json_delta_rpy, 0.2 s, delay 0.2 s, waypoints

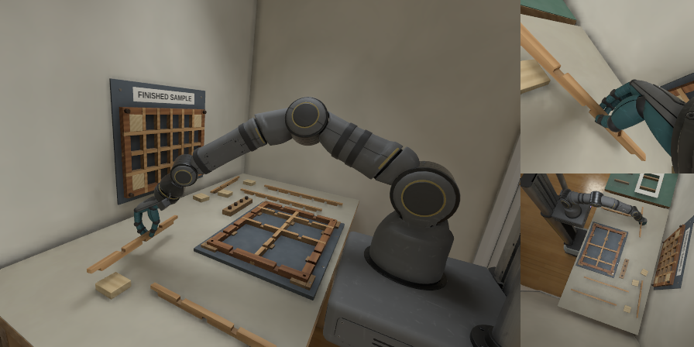R 667 103 872, 0 -1 -100, 98 19 0, 7, tips 13 28 104, 20 48 105, 6 47 105. Base. Camera 154 546 1236, 39 -88 -27, -90 -43 9

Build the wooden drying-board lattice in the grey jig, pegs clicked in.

{"arm": {"position": {"x": -46.4, "y": -52.2, "z": 3.3}, "rotation": {"roll": 0.1, "pitch": 0.0, "yaw": 21.1}, "grip": 0.00, "thumb": {"thumb_x": 0.8, "thumb_y": 15.2, "thumb_z": -5.5}, "index": {"index_x": -1.1, "index_y": -7.2, "index_z": -2.8}, "middle": {"middle_x": -1.1, "middle_y": -8.0, "middle_z": -3.6}}, "base": {"forward": -0.4, "left": 0.9, "turn_left": 0.0}}
